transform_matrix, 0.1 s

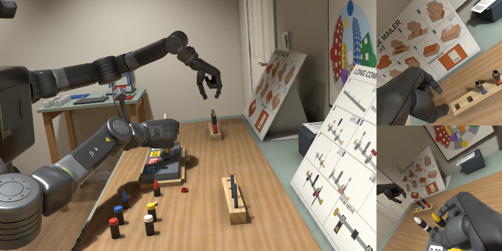R 493 44 111, 0 96 -28, 100 0 0, 14, tips 15 27 124, 16 67 125, 6 43 74, -10 40 66, -22 39 59. L 644 355 139, 0 0 -100, -100 0 0, 13, tips 15 -27 125, 15 -67 125, 6 -43 74, -10 -40 66, -21 -39 60. Base. Camera 581 -996 371, -2 97 -24, 100 0 -10
right matrix: 0.002 1.000 0.004 0.493 0.276 -0.004 0.961 0.044 0.961 -0.001 -0.276 0.111; gripper: 0.014; thumb: 0.015 0.027 0.124; index: 0.016 0.067 0.125; middle: 0.006 0.043 0.074; ring: -0.010 0.040 0.066; little: -0.022 0.039 0.059
left matrix: -0.003 -1.000 -0.005 0.644 -1.000 0.003 -0.001 0.355 0.001 0.005 -1.000 0.139; gripper: 0.013; thumb: 0.015 -0.027 0.125; index: 0.015 -0.067 0.125; middle: 0.006 -0.043 0.074; ring: -0.010 -0.040 0.066; little: -0.021 -0.039 0.060
base: 0.000 0.000 0.000

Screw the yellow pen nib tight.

right matrix: 0.002 1.000 0.004 0.493 0.278 -0.004 0.961 0.044 0.961 -0.001 -0.278 0.111; gripper: 0.012; thumb: 0.015 0.029 0.124; index: 0.016 0.065 0.125; middle: 0.006 0.043 0.075; ring: -0.010 0.040 0.065; little: -0.021 0.039 0.059
left matrix: -0.003 -1.000 -0.004 0.644 -1.000 0.003 -0.001 0.355 0.001 0.004 -1.000 0.139; middle: 0.007 -0.044 0.073; little: -0.021 -0.039 0.059
